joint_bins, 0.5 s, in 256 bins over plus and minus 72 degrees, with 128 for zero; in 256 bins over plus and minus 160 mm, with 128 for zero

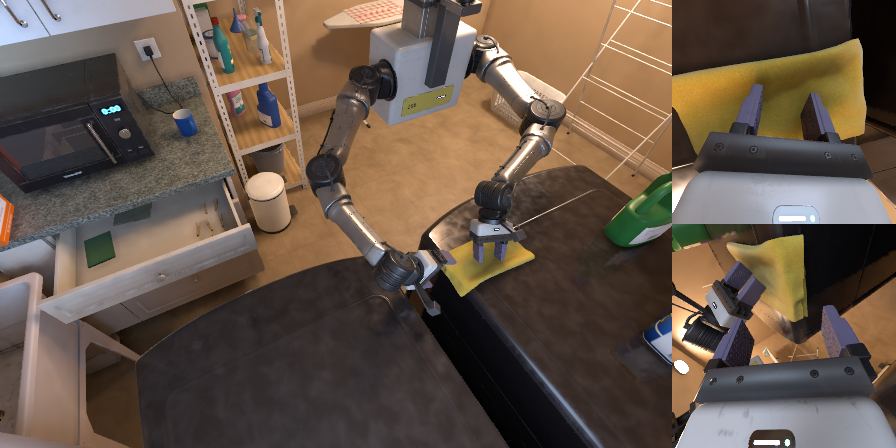R joints 74 47 -75 58 -46 80 3, 636 -322 321, 0 82 -57, 0 -57 -82, 85. L joints 86 -5 -97 63 62 -62 -123, 646 -148 287, 51 -18 -84, -34 -94 0, 49. Torso joints 587. Base. Camera 945 -728 1088, -57 24 -78, 42 91 -3

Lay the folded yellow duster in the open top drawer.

128 128 128 128 128 128 128 230 128 128 128 128 128 128 128 133 128 128 128 128
